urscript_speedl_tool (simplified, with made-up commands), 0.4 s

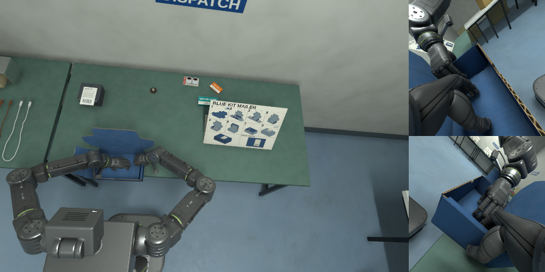R -180 1398 356, -1 100 0, -100 -1 3, 15, tips 14 22 103, 17 50 103, 3 51 103, -11 53 102, -23 55 92. L -288 1408 332, -1 100 -3, -99 -1 -15, 53, tips 13 -6 104, 17 -72 106, 4 -72 105, -10 -73 102, -24 -78 90. Base. Camera 2227, 11 93 36, 99 -12 0

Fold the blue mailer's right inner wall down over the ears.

right: speedl(in_tool([0.002, 0.000, -0.001, 0.00, 0.00, 0.00]), a=5)
right: rq_move(255)
right: set_thumb([0.003, 0.013, -0.006])
right: set_index([0.000, -0.011, -0.004])
right: set_middle([0.001, -0.011, -0.003])
right: set_ring([0.002, -0.017, -0.004])
right: set_little([0.000, -0.021, 0.000])
left: speedl(in_tool([0.002, 0.000, 0.043, 0.00, 0.00, 0.00]), a=5)
left: rq_move(89)
left: set_thumb([0.000, 0.000, 0.000])
left: set_index([0.000, 0.000, 0.000])
left: set_middle([0.000, 0.000, 0.000])
left: set_ring([0.000, 0.000, 0.000])
left: set_little([0.001, 0.007, 0.001])
set_base([0.000, 0.000, 0.000])
